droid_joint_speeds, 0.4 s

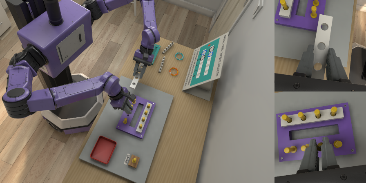R joints 124 40 66 107 -70 -73 -107, 569 -112 102, 50 13 -86, 25 -97 0, 12. L joints 123 48 68 107 108 67 -47, 498 77 117, 12 -53 -84, -98 -21 0, 27. Torso joints 572. Base. Camera 745 -526 1057, -18 47 -86, 83 54 12

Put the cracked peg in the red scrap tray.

[0.14, 0.46, -0.09, 0.15, -0.18, -0.03, -0.05, 1.00, 0.01, 0.00, 0.00, 0.00, 0.00, 0.01, 0.00, 0.84, -0.003, 0.000, 0.000, 0.000]
